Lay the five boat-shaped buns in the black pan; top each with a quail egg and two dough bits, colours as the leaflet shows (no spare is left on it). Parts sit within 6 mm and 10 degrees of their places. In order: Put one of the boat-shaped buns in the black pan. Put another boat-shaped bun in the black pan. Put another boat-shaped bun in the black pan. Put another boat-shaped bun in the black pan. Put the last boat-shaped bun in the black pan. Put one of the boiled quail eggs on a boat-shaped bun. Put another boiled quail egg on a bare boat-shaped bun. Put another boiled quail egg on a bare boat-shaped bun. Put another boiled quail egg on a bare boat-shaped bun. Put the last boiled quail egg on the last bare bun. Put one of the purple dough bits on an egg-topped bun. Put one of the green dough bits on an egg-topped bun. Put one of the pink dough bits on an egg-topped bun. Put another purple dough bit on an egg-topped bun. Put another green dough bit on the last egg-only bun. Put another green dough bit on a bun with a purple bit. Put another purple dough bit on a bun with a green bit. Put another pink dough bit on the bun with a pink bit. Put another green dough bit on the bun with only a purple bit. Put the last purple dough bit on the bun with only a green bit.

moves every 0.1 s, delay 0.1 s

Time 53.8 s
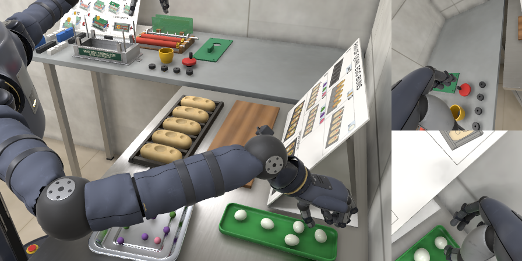C534 R563636373518598501598482504032t515523624i524570625m507570625r490540566l479539560e454601348 L462589559500600500404500471096t515512623i521394624m504394625r487393622l472396602e384583593

Rt500502500i500498500m500498500r499500500l500499500
Ri500499500l500500499
Rt500503500i500498500m500498500r500500498l500501498
Rt500500501i500499500m499500500r501500500l500500501
Rt500503499m500498499l501500500
R500504500t500499500m500501500r500500502l500500501
R500510501500499500500
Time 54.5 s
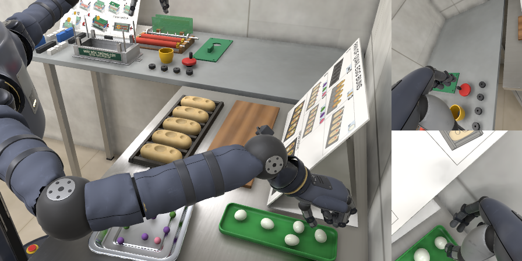C534 R563636373518598501598482504026t515527624i524567625m506567625r491540565l479539559e454601348 L462589559500600500404500471096t515512623i521394624m504394625r487393622l472396602e384583593

R500516501
R500519500500499500500
R500518500
R500514500
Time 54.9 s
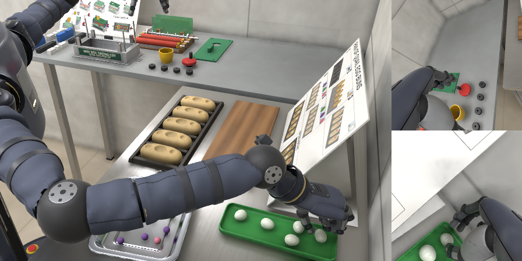C534 R563643373517598501598483506026t515526624i524567625m506568625r490540566l478539559e454603348 L462589559500600500404500471096t515512623i521394624m504394625r487393622l472396602e384583593

R500509500
hold
hold
hold
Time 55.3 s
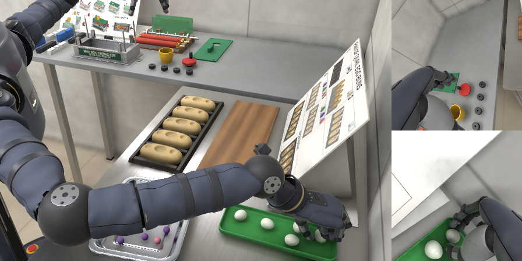C534 R563647373517598501598482506026t515526624i524567625m506568625r490540566l478539559e454604348 L462589559500600500404500471096t515512623i521394624m504394625r487393622l472396602e384583593

Rt500504500i500496500m500496500
hold
Rt500504500m500496500
Rt500504500i500496500m500496500
Rm500496500
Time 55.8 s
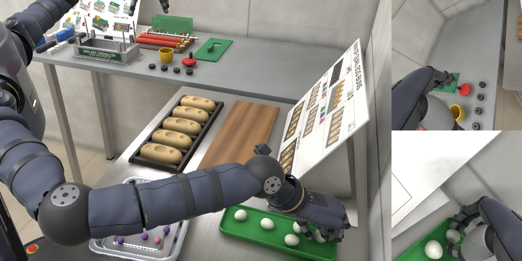C534 R563647373517598501598483506019t515530624i524564625m506564625r490540566l478539559e454604348 L462589559500600500404500471096t515512623i521394624m504394625r487393622l472396602e384583593

Rt500499500i500496500m500501500
Rt500503499i500500499m500499499r500500499
Rt500506498i499499499m500498499r500500497l501500498
R500494500t501506499i499500500
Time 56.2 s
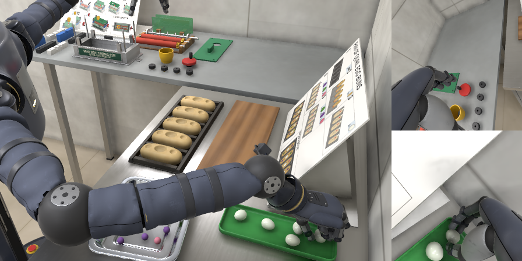C534 R563647373517598501598483506018t515530624i524562625m506563625r490540566l478539559e454604348 L462589559500600500404500471096t515512623i521394624m504394625r487393622l472396602e384583593

R499484501t501504499r500500497l501500497
R492473503499497501500i500498500r500500497
R480467507499493502500t500503499i500497499l500501498
R468470511500491503500r500501498
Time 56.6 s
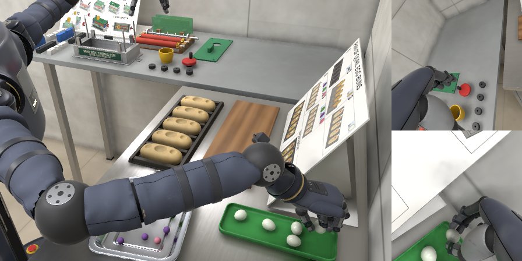C534 R561639374516599501598484509017t516531624i523563626m506563625r490540562l479540556e453602347 L463589559500600500404500471096t515512623i521394624m504394625r487393622l472396602e384583593

R458479514500490504500
R453487516500490504500t500505499l500500499
R451494518499489504500r499501499
R451499521499489504500r499501498l500500499
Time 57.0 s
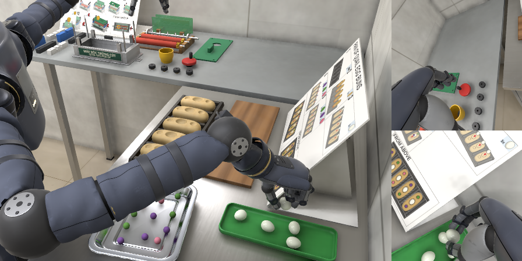C534 R542630380512599502597488523017t515530624i524562625m506563625r490541561l479540555e444599339 L462589559500600500404500471096t515512623i521394624m504394625r487393622l472396602e384583593

R453500525499489504500
R457500531499489504500
R462501538499489505500
R468501543499489505500
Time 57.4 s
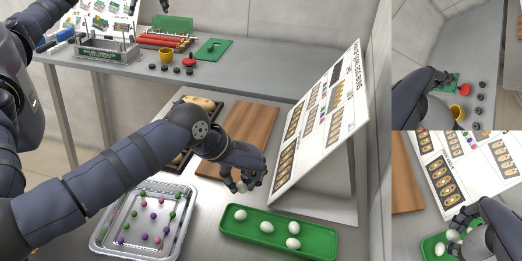C534 R522630393507600501592493539017t515531624i524562625m506563625r490542559l478541554e435598334 L462589559500600500404500471096t515512623i521394624m504394625r487393622l472396602e384583593

R475501547499489504500e515497509 Le500501500
R481500550499489503500
R486499552499490503500
R490501553499490502500
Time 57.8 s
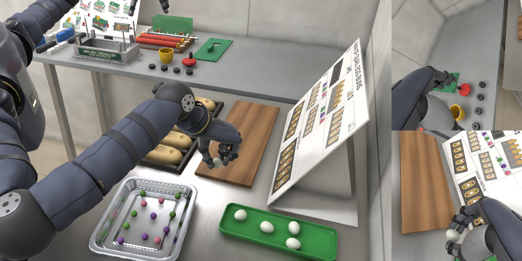C534 R512630414501600500584499554017t515531624i524562625m506563625r490542559l478541554e441597337 L462589559500600500404500471096t515512623i521394624m504394625r487393622l472396602e385583593

R493500553500489501500
R494500553501489500500
R494500553501490500500
R494500553500490500500e529497534
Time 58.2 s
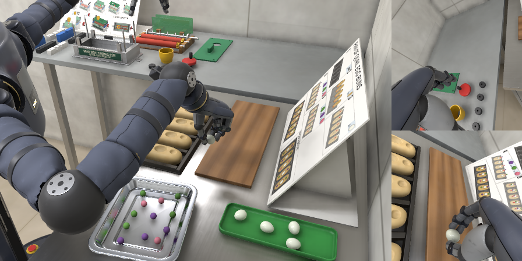C534 R510630437500600500575500566017t515531624i524562625m506563625r490542559l478541554e455598348 L462589559500600500404500471096t515512623i521394624m504394625r487393622l472396602e385583593

R494500553500490500500
R494499553500490500500
R494500552500489500500
R494500552501489499500
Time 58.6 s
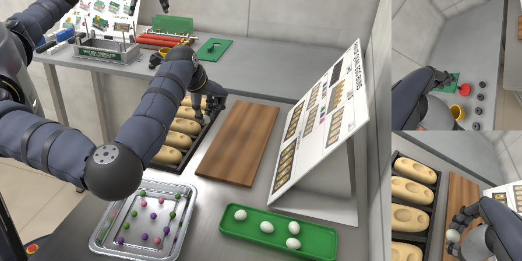C534 R507630461500600499563501577017t515531624i524562625m506563625r490542559l478541554e468598365 L462589559500600500404500471096t515512623i521394624m504394625r487393622l472396602e385583593

R494500552501490500500
R494500553501490500500e515497544
R494500553501490499500
R494502551500490499500
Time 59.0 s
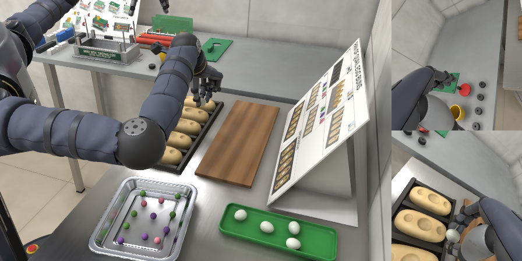C534 R505630484500600500550500587017t515531624i524562625m506563625r490542559l478541554e476598384 L462589559500600500404500471096t515512623i521394624m504394625r487393622l472396602e385583593

R494504548500490500500
R495505540501492500500
R497508528501494499500
R498508515500496499500
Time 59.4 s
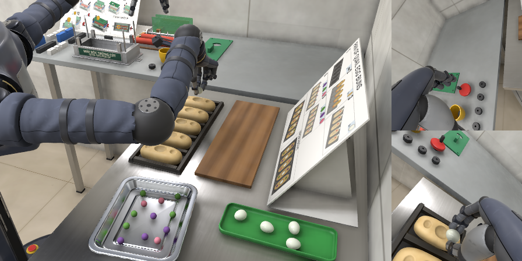C534 R503632504500600500538500592017t515531624i524563625m506563625r490542559l478541554e479598403 L462589559500600500404500471096t515512623i521394624m504394625r487393622l472396602e384583593

R499504505
R500500500501500500500
hold
hold
